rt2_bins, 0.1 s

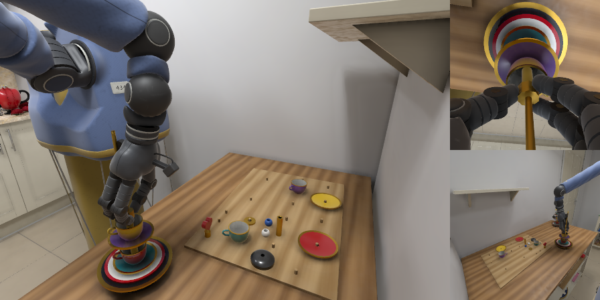R 531 -347 170, -30 -9 -95, 19 -98 3, 13, tips 0 -17 176, 15 17 177, -15 18 177. Base. Camera 954 -622 475, -50 79 -35, 85 53 -1

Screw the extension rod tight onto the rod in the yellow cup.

0 128 128 128 128 128 107 255 128 128 128 128 128 128 128 128 128 128 128 128
